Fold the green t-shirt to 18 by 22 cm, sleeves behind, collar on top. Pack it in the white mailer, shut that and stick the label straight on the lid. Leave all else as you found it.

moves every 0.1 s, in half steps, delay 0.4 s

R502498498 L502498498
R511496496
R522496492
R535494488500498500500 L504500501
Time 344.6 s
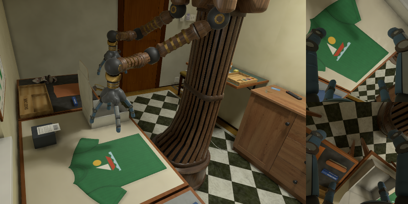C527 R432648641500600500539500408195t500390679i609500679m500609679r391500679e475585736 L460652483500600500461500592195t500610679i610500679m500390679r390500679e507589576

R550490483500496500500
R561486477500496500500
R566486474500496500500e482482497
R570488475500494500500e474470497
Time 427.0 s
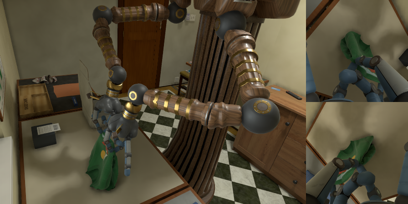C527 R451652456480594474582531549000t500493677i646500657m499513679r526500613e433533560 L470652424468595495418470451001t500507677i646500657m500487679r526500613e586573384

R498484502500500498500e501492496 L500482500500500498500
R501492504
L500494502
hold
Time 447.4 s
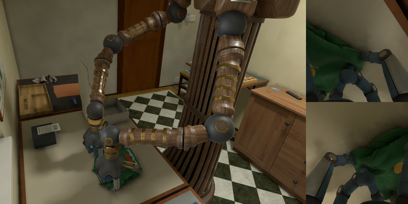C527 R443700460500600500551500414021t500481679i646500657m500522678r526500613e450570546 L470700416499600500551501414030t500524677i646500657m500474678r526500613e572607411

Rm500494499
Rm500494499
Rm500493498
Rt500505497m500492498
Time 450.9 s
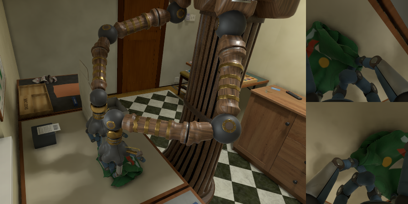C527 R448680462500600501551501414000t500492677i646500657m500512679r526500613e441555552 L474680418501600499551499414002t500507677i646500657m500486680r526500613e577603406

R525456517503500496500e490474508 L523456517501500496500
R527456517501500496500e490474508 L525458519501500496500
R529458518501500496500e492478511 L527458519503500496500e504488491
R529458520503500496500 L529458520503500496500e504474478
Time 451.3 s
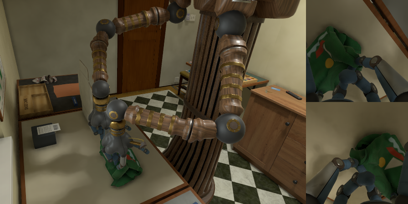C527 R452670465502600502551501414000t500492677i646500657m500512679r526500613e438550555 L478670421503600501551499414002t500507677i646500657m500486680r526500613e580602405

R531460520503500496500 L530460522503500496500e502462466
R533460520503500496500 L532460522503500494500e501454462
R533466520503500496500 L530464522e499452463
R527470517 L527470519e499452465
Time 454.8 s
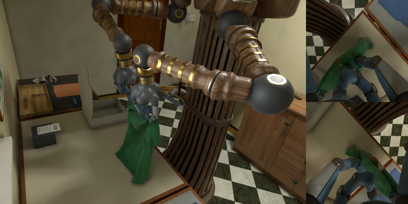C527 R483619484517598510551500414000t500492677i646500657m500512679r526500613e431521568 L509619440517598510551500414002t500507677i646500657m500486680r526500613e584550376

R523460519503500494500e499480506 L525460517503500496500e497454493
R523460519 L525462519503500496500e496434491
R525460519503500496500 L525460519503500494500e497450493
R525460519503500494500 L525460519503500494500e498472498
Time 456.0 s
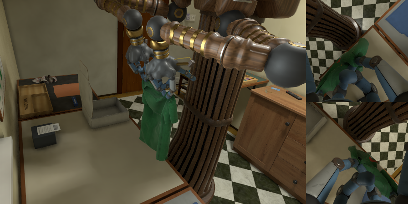C527 R499594494525596515551500414000t500492677i646500657m500512679r526500613e430510573 L524594450525596515551500414002t500507677i646500657m499486680r526500613e586531373

hold
hold
hold
hold
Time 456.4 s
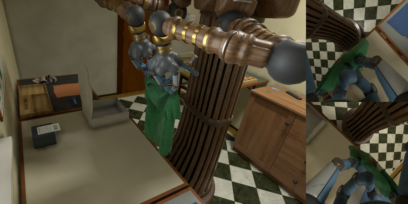C527 R501591495526595516551500414000t500492677i646500657m500512679r526500613e430509573 L527591452526595516551500414002t500507677i646500657m499486680r526500613e587530373

hold
R502500502 L501500506
hold
R501500504 L501498504
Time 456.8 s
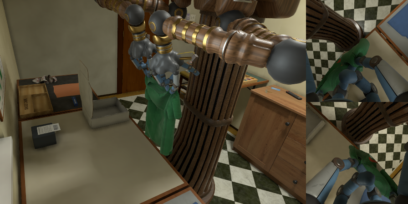C527 R501591495527595516551500414000t500492677i646500657m500512679r526500613e430509573 L527591452527595516551500414002t500507677i646500657m499486680r526500613e587530373

hold
hold
hold
hold
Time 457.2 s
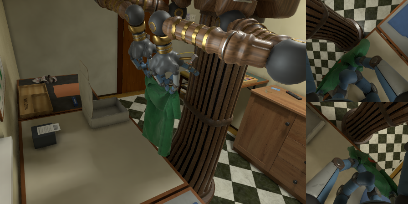C527 R501591495527595516551500414000t500492677i646500657m500512679r526500613e430509573 L527591452527595516551500414002t500507677i646500657m499486680r526500613e587530373

hold
hold
hold
R502506502 L500506502
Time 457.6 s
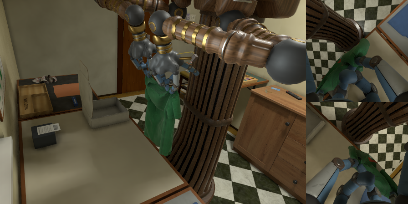C527 R501591495527595516551500414000t500492677i646500657m500512679r526500613e430509573 L527591452527595516551500414002t500507677i646500657m499486680r526500613e587530373

R500514502500500502500 L500514502498500502500
R498520502499500504500 L498520502497500504500
R498526502497500504500e501504496 L496524499497500504500
R496532499495500503500 L496530499497500504500
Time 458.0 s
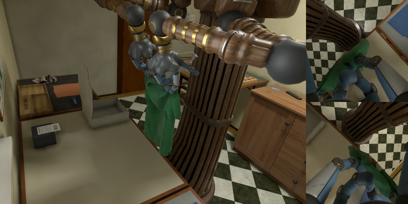C527 R501591495527595516551500414000t500492677i646500657m500512679r526500613e430509573 L526592452526595516551500414002t500507677i646500657m499486680r526500613e587530373

R492536499497500506500 L494536499497500506500
R490540498497500507500 L491540496495500507500e504518501
R489544494495500505500 L487542493495500507500e500516502
R483548493495500505500 L483546493497500506500
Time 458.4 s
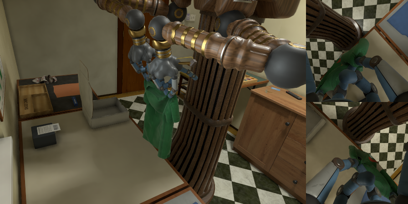C527 R500597495524596514551500414000t500492677i646500657m500512679r526500613e430511572 L525598451524596514551500414002t500507677i646500657m499486680r526500613e587534374

R477550492497500506500 L478548490497500506500
R474548487497500506500e499522494 L474548487497500506500
R470548484495500505500e502516490 L470546484497500507500
R468546484497500507500e499520494 L469546482495500507500
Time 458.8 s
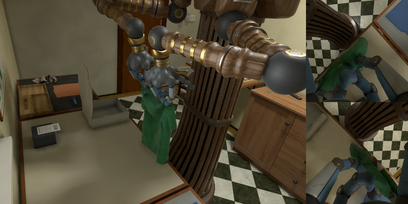C527 R497608493520597512551500414000t500492677i646500657m500512679r526500613e430515571 L522608449520597512551500414002t500507677i646500657m499486680r526500613e587539374

R467544483497500506500e502524490 L467544481495500505500
R463544481495500505500 L463542481497500506500
R459544480495500507500 L459542480497500506500
R459540478 L457540478495500507500
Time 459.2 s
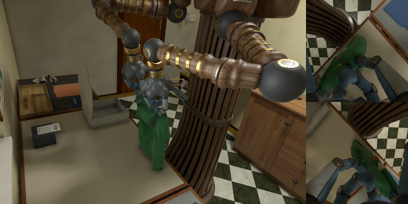C527 R490619489516598510551501414000t500492677i646500657m500512679r526500613e430520569 L515619445516598510551500414002t500507677i646500657m499486680r526500613e586544375

R460542476497500506500 L459542478497500507500
R458540476497500507500e505520483 L457540478497500507500
R456540475495500507500e505520487 L456540475
R455540477495502505500e504522491 L456540475497500506500
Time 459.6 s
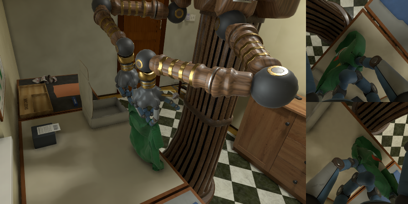C527 R481629484513599508551500414000t500492677i646500657m500512679r526500613e431526568 L506629440513599507551500414002t500507677i646500657m499486680r526500613e582549376

R454540477495500505500e504522489 L456538475495500507500
R456540475497500506500 L455538477495500507500e472514507
R458540476497500506500 L455538477497500507500
R458540476495500507500 L456540475497500507500
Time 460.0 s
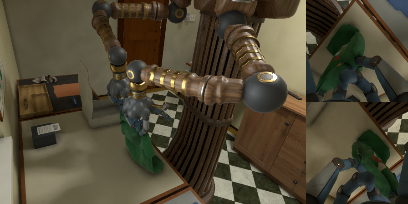C527 R471638477509599506551500414000t500492677i646500657m500512679r526500613e432530565 L496638434510599506551500414002t500507677i646500657m500486680r526500613e578554377

R457542478495500507500 L460542476497500506500
R459542478497500506500 L459540478497500506500
R459542480497500506500 L461540480495500505500
R461542480495500505500e512530480 L461542478495500505500
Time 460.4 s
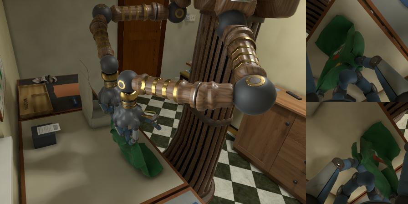C527 R460648471506600504551500414000t500492677i646500657m500512679r526500613e433536562 L486648428505600503551500414002t500507677i646500657m500486680r526500613e573557379

R461540478495500505500e512526478 L461542478497500506500
R461542478497500506500e515530474 L461540480497500506500
R461542478497500506500e517534475 L461540478497500506500
R461540480497500506500e519534477 L461540478497500506500
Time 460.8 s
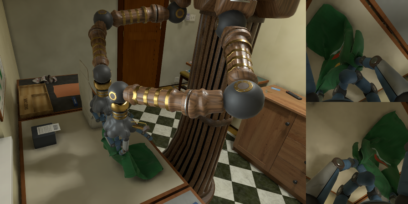C527 R451658466502600502551500414000t500492677i646500657m500512679r526500613e435542558 L476658422503600501550499414002t500507677i646500657m500486680r526500613e568562381

R461542480497500506500e521534477 L461542478497498506500
R459542478495500505500e521536474 L461542480497500506500
R461542478497500506500e524536470 L461540478497500506500
R461540480497502506500e526536468 L459540478497500506500
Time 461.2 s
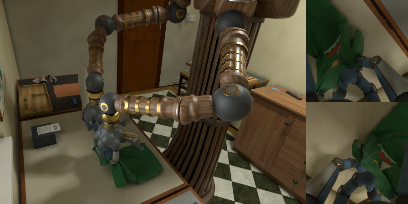C527 R442667460500600500551501414000t500492677i646500657m500512679r526500613e439549553 L467667416500600500550500414002t500507677i646500657m500486680r526500613e562566384

R461540478497500506500e531538467 L460540476497500506500
R459540478497500506500e535540464 L461540478497500506500
R461542478495500505500e538542460 L461540480497500506500
R463536479 L463534481
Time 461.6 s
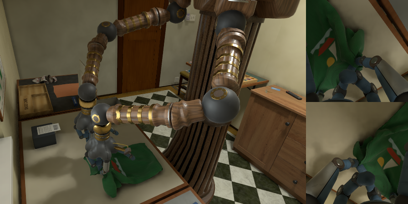C527 R432677455497600499551500414000t500492677i646500657m500512679r526500613e443556548 L458677411497600498551500414002t500507677i646500657m500486680r526500613e556571388

R467532481497500506500 L467532481497500504500
R472530487 L472528485497500506500
R478524488497500504500 L476524487
R481518490497500504500 L480520490497500504500
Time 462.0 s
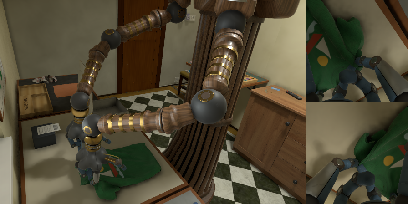C527 R423687449494600497551500414000t500492677i646500657m500512679r526500613e451564540 L449686406494600497551500414002t500507677i646500657m500486680r526500613e548575393

R483516493497500504500 L483516493
R487512493 L487512493
R493508497 L491508496498500502500
R498502502 L496502499
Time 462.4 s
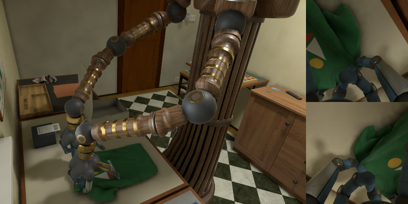C527 R417693446493600496551500414000t500492677i646500657m500512679r526500613e459570533 L443693402492600496550500414002t500507677i646500657m500486680r526500613e543578397

hold
hold
R505494507500500502500
hold
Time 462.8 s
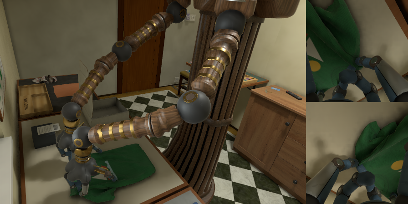C527 R414696444492600495551500414000t500492677i646500657m500512679r526500613e466574527 L440695401491599495550500414002t500507677i646500657m500486680r526500613e541579399

hold
hold
hold
hold
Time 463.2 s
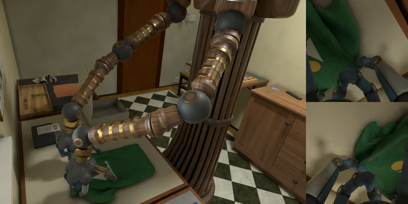C527 R414696444491599495551500414000t500492677i646500657m500512679r526500613e465573528 L440695401491599495550500414002t500507677i646500657m500486680r526500613e541579398

R507492507 L502496500
hold
hold
hold
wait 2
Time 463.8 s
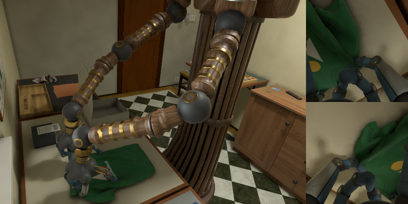C527 R415695445491599495551501414000t500492677i646500657m500512679r526500613e464573529 L440695400491599495550500414002t500507677i646500657m500486680r526500613e541579398

hold
Rt500503498m500496498
Rt500489503m500506501
hold
Rt500489502
Rt500489502m500506501
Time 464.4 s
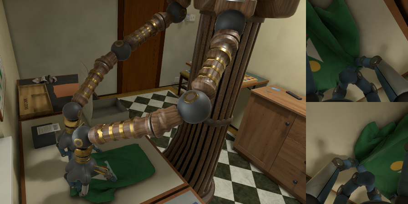C527 R415695445491599495551501414000t500492677i646500657m500512679r526500613e464573529 L440695400491599495550500414002t500507677i646500657m500486680r526500613e541579398

Rt500489501m500506500
Rt500491501m500506500
Rt500496499m500506500
Rt500501498m500506500
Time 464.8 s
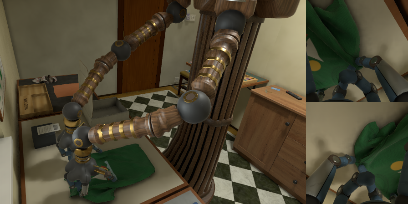C527 R415695445491599495551501414018t500479680i646500657m500518680r526500613e464573529 L440695400491599495550500414002t500507677i646500657m500486680r526500613e541579398

Rt500503497
Rt500504497
Rt500503497
hold
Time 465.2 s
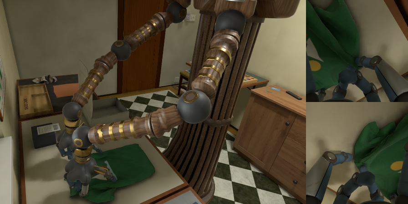C527 R415695445491599495551501414033t500472680i646500657m500524679r526500613e464573529 L440695400491599495550500414002t500507677i646500657m500486680r526500613e541579398

Lt500510503m500494501
hold
Lt500510502
Rt500500501 Lt500511502m500494500
Lt500511501m500494500
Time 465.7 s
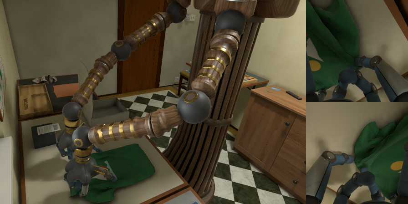C527 R415695445491599495551501414031t500476676i646500657m500527679r526500613e464573529 L440695400491599495550500414003t500508677i646500657m500486680r526500613e541579398

Lt500511501m500494500
Lt500506500m500494500
Lt500500498m500495499
Lt500497497m500497499
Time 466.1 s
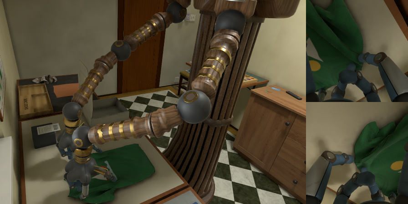C527 R415695445491599495551501414031t500476677i646500657m500527679r526500613e464573529 L440695400491599495550500414025t500523680i646500657m500478680r526500613e541579398

Lt500496497m500499499
Lt500497498
hold
hold
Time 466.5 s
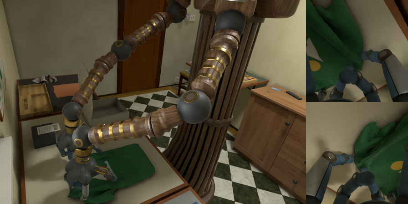C527 R415695445491599495551501414031t500476677i646500657m500527679r526500613e464573529 L440695400491599495550500414035t500527679i646500657m500472679r526500613e541579398

R505486505 L502494502
R505478507 L502490502e490494500
R502470509500502498500 L502484502e490490498
R506464509 L501480504500498500500
R506456509500500498500 L503478505
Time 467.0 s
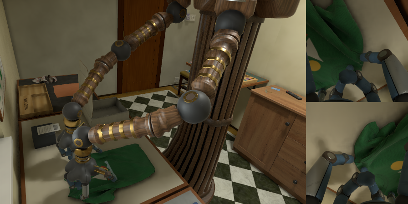C527 R415695444491599495551501414031t500476677i646500657m500527679r526500613e463572530 L441695400491599495550500414032t500524677i646500657m500473679r526500613e541579398

R510452510501500496500e475470514 L504474503502500498500
R514452513501500496500e475470514 L504470503
R515454517501500496500e474472517 L504466503500500498500
R520456522501500496500 L504466503501500496500
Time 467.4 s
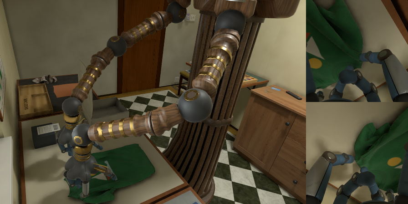C527 R415687446492600496551500414031t500476677i646500657m500527679r526500613e456567535 L441691400491599494551500414032t500524677i646500657m500473679r526500613e542577397

R527458528503500496500 L501466504
R535460531503500496500 L503464505502500498500
R540462534501500496500 L503462505503498496500
R544466537501500496500e476474532 L503460505
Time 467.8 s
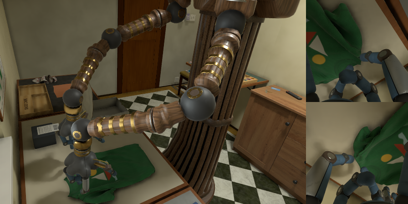C527 R419678449494600496551500414031t500476677i646500657m500527679r526500613e448559542 L441685400493600496551500414032t500524677i646500657m500473679r526500613e543573394

R547468540503500496500 L502462509501500496500
R551470540503500494500 L502462511503500496500
R553472541 L500462512503500496500e484480497
R553474543503500496500e485480528 L500466510503500496500
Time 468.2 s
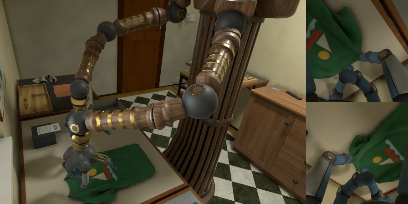C527 R427670456496600497551500414031t500476677i646500657m500527679r526500613e440551551 L442677401495600497552500414032t500524677i646500657m500473679r526500613e543570392

R555476541503500496500e488480522 L500470512503502496500
R554480539503500496500e490486519 L500474512501500496500
R552482536503500496500e492490519 L498478512501500496500
R552486534e495496517 L495484513
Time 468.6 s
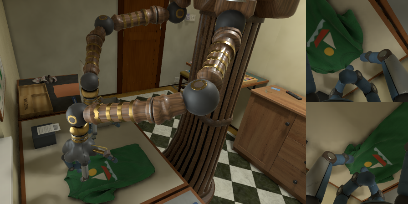C527 R438664464498600498550500414031t500476677i646500657m500527679r526500613e435545559 L442669403497600499552500414032t500524677i646500657m500473679r526500613e542566391

R551488532e495494513 L495484517
R549488532e496496511 L494486521
R551486532e496494511 L492486521
R553488532e496494511 L489486524
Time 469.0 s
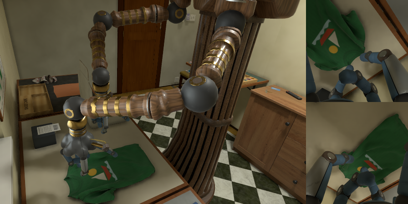C527 R450660472499600499550500414031t500476677i646500657m500527679r526500613e433542564 L441665405500600500551500414032t500524677i646500657m500473679r526500613e540563391

R551490534e496494511 L489486526
R552490534e496496509 L487486528
R555490531e499500504 L484486530
R555490531e499500504 L483490533
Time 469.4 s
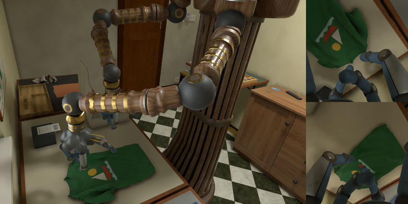C527 R461658479499600499550500414031t500476677i646500657m500527679r526500613e432539567 L439662410500600500551500414032t500524677i646500657m500473679r526500613e538562391

R555492531e499502504 L483490533
R555494533e500504502 L481492535
R555494531e500504500 L481492535
R552494528e500504498 L481494533
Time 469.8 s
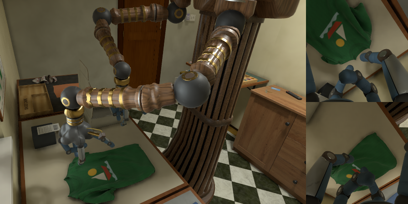C527 R473656485499600499550500414031t500476677i646500657m500527679r526500613e431538569 L435660416500600500551500414032t500524677i646500657m500473679r526500613e534561393

R544496525e500506500 L484496532
R537498521e503508496 L487496526
R533498517e503508494 L488496522
R526498513e500506500 L491498517
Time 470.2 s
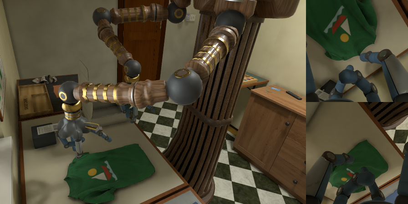C527 R485654492499600499550500414031t500476677i646500657m500527679r526500613e431539569 L431659423500600500551500414032t500524677i646500657m500473679r526500613e529561396

R518500512e500502500 L493498515
R509500508
hold
R502498502
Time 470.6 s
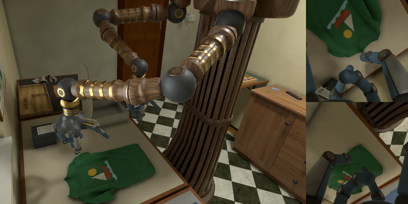C527 R492654495500600500550500414031t500476677i646500657m500527679r526500613e432540568 L428658427500600500551500414032t500524677i646500657m500473679r526500613e525562399

hold
hold
hold
R500500502
R498502500
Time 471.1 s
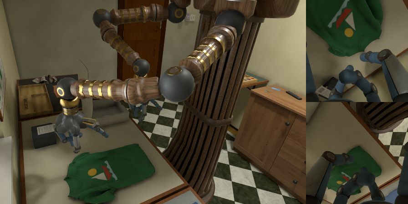C527 R493654496500600500550500414031t500476677i646500657m500527679r526500613e432540568 L427658428500600500551500414032t500524677i646500657m500473679r526500613e525561399

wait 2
R501500504
hold
R502500502 L501498504
R502504500 L499502506
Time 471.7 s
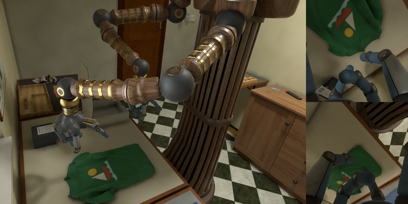C527 R492655495500600500550500414031t500476677i646500657m500527679r526500613e432540567 L427658428500600500551500414032t500524677i646500657m500473679r526500613e525561399

R503510496 L497508507
R503518494 L494514509
R505524493 L494518511
R506528491 L491524513
R506532489 L491528517
R506532489 L491528515
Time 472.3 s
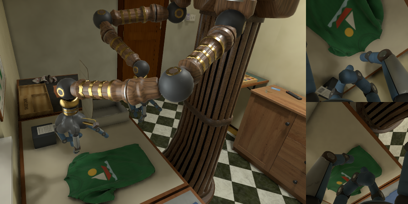C527 R492657494500600500550500414031t500476677i646500657m500527679r526500613e433542566 L427660429500600500551500414032t500524677i646500657m500473679r526500613e524563400

R506532489 L491526513
R506532491e509520487 L491528513
R504534491e509518485 L492530511
R506534491 L492528509
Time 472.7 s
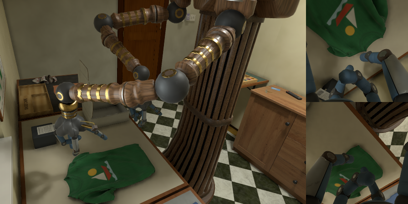C527 R493663492500600500551500414031t500476677i646500657m500527679r526500613e435548563 L424666431500600500551500414032t500524677i646500657m500473679r526500613e521566404

R506534491 L494528511
R504532491498498500500 L494528509e483512523
R504532491 L495530507e483510523
R502534490500500500500 L495528505
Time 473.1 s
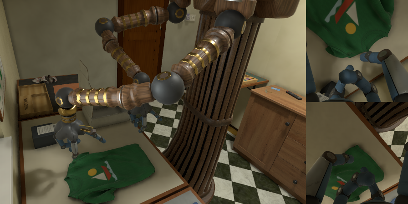C527 R494671489500600500550500414031t500476677i646500657m500527679r526500613e437553560 L422673433500600500551500414032t500524677i646500657m500473679r526500613e518570408

R504534491 L497530506
R504534491 L497530506
R501532492 L499530506
R501530494e510516492 L499526504
